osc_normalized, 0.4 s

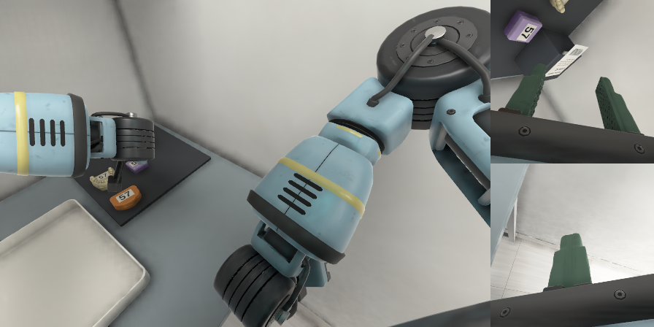R 333 -170 940, 37 -61 -70, -33 -79 51, 0. L 655 212 1017, 69 48 -54, 4 72 69, 57. Base. Head -11 44. Camera 170 -17 1367, 71 -14 -69, -20 -98 0

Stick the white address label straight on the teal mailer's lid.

[0.000, 0.000, 0.000, 0.000, 0.000, 0.000, 1.00, 0.275, 0.103, -0.043, 0.702, 0.067, -0.200, -0.03, 0.000, 0.000, 0.000, 0.000, 0.000]
